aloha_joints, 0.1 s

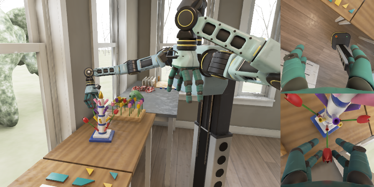R joints 60 47 -55 49 -94 90 137, 544 -396 188, -5 33 -94, 79 59 16, 40, tips 19 -28 131, 19 28 131, -19 18 132, -19 -19 132. L joints 106 91 -73 133 -66 114 -44, 297 331 449, 0 0 -100, 0 -100 0, 112, tips 19 66 131, 19 -66 131, -19 -66 131, -19 66 131. Torso joints 812. Base. Camera 607 854 604, -29 -92 -26, -96 30 1
[1.858, 1.594, -1.271, 2.314, -1.154, 1.996, -0.760, 1.00, 0.019, 0.066, 0.131, 0.019, -0.066, 0.131, -0.019, -0.066, 0.131, -0.019, 0.066, 0.131, 1.046, 0.827, -0.965, 0.851, -1.633, 1.565, 2.398, 0.36, 0.019, -0.028, 0.131, 0.019, 0.028, 0.131, -0.019, 0.018, 0.132, -0.019, -0.019, 0.132, 0.812, 0.000, 0.000, 0.000]

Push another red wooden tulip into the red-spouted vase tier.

[1.858, 1.594, -1.271, 2.314, -1.153, 1.996, -0.760, 1.00, 0.019, 0.066, 0.131, 0.019, -0.066, 0.131, -0.019, -0.066, 0.131, -0.019, 0.066, 0.131, 0.997, 0.838, -0.966, 0.913, -1.625, 1.526, 2.433, 0.36, 0.018, -0.028, 0.131, 0.019, 0.029, 0.131, -0.019, 0.004, 0.127, -0.019, -0.005, 0.127, 0.812, 0.000, 0.000, 0.000]
